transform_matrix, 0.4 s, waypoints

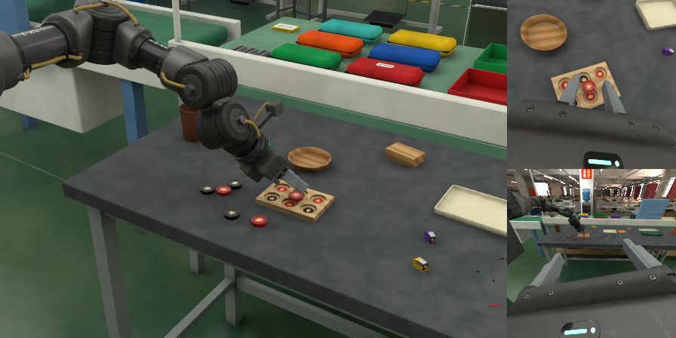R 452 -46 323, -1 100 -7, 97 3 24, 110. L 357 769 55, 36 60 -71, 86 -51 0, 42. Camera 821 -104 641, -47 73 -50, 84 54 0
right matrix: -0.245 0.969 -0.011 0.452 0.068 0.029 0.997 -0.046 0.967 0.244 -0.073 0.323; gripper: 0.110
left matrix: 0.366 0.857 0.362 0.357 0.608 -0.515 0.605 0.769 0.705 -0.002 -0.710 0.055; gripper: 0.042

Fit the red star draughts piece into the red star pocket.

left matrix: 0.367 0.857 0.362 0.357 0.607 -0.516 0.604 0.770 0.704 -0.002 -0.710 0.051
